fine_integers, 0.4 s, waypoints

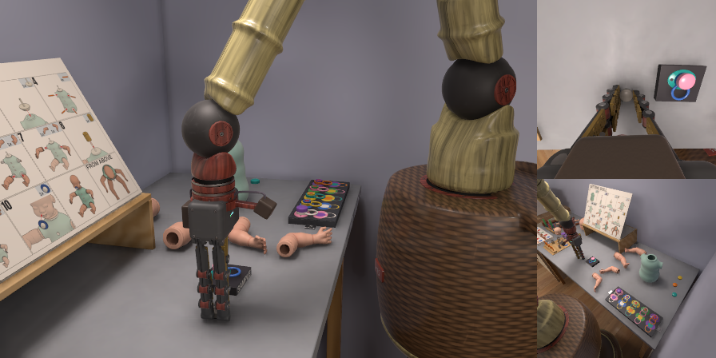R 518 230 22, 0 0 -100, -26 -97 0, 26. Base. Camera 460 936 437, -3 -96 -29, -100 4 -1
51770,23017,2220,31122,-4039,-34,2581,0,0,0

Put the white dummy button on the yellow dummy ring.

51735,22983,3173,31185,-4040,-53,1522,-9,-22,-1
